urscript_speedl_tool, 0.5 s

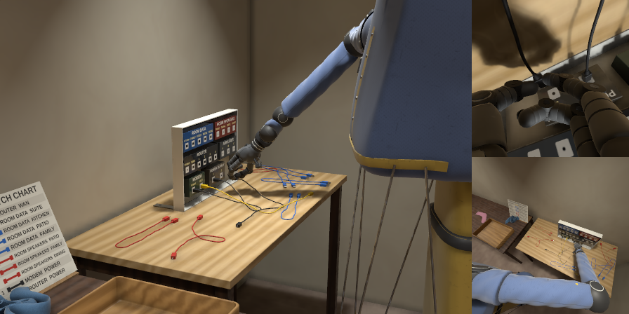R -22 676 2473, -60 76 25, -70 -34 -63, 0, tips 0 -30 165, 15 -3 168, -15 -25 119. Base. Camera 1573, 0 23 97, 100 0 0

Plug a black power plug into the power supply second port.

speedl(in_tool([-0.021, 0.016, 0.014, 0.00, -0.01, -0.05]), a=5)
rq_move(255)
set_thumb([0.000, 0.000, 0.000])
set_index([0.000, 0.000, 0.000])
set_middle([0.000, 0.000, 0.000])
set_base([0.000, 0.000, 0.000])
